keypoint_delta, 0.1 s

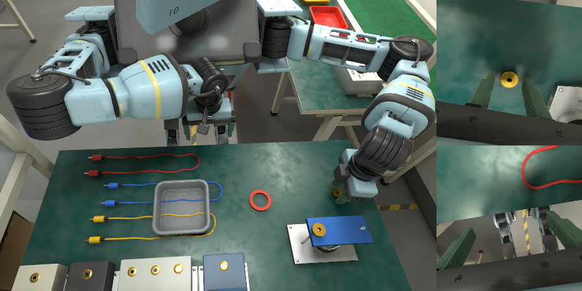R -13 597 436, 1 100 0, -99 1 -11, 110. L 334 620 271, -1 100 0, -8 0 -100, 42. Base. Camera 644, 2 83 55, 100 -2 0

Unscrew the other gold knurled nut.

L499484499486501503515501497
